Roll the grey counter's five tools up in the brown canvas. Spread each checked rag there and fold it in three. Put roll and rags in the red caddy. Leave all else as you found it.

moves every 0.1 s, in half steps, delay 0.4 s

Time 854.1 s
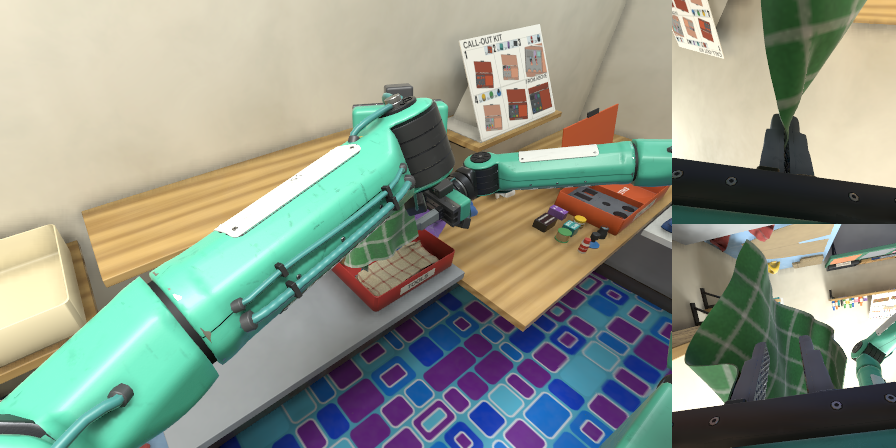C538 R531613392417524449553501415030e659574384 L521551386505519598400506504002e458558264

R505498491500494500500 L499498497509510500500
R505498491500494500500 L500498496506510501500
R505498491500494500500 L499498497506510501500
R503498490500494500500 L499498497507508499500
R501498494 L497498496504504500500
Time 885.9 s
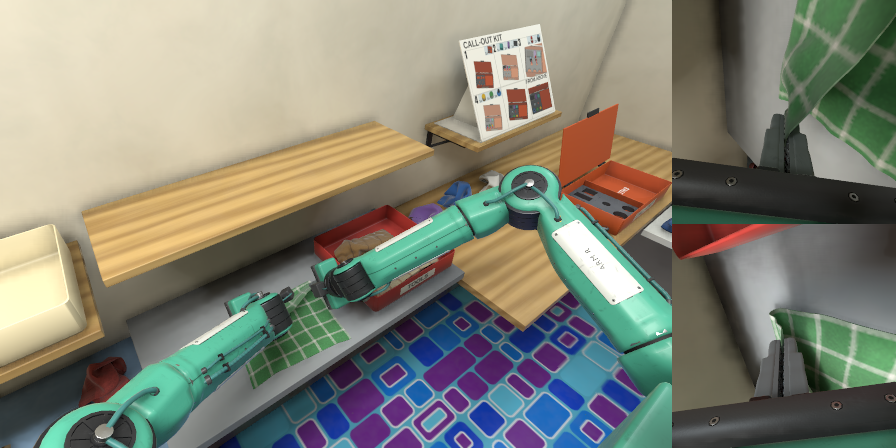C538 R486682414455570555538571441002e591598394 L437681386443569545539571441002e441602282

R510514485 L507514486e492526498
R507508488 L507508488e492526498
R505508491 L506504492e493520496
R504504493 L505502496e496518500
L502500496
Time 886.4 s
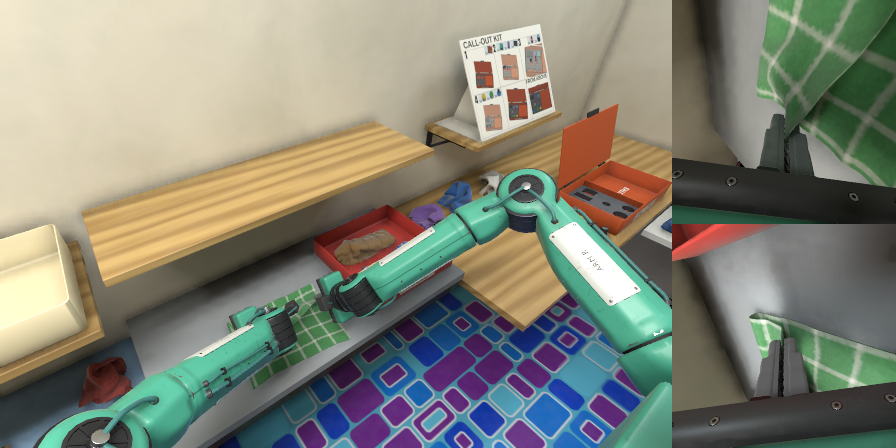C538 R488687410455570555539571441002e591599395 L440686382443569545539571441002e440603282

hold
hold
R503498499
hold
hold
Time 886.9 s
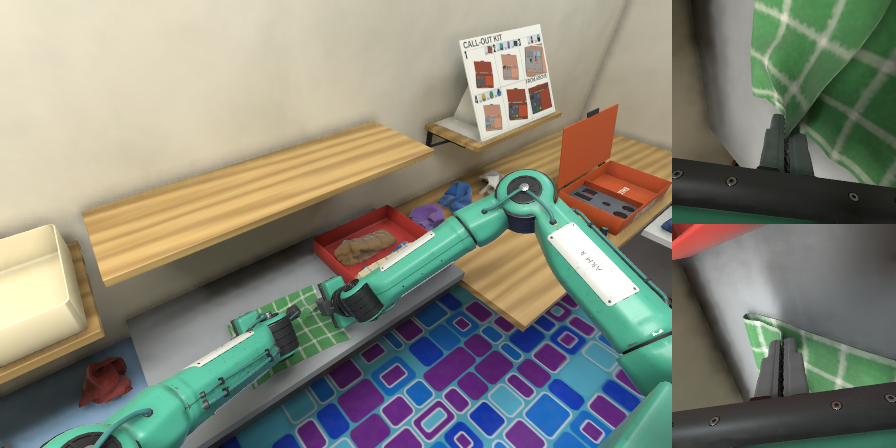C538 R489689409455570555539571441002e590600395 L440687380443569545539571441002e438607280

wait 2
L502498501
L500498504
R500498500 L496498507
R499498502 L494496511
L493496512
R502498501 L493498512
R501498503 L494498511
L495496509
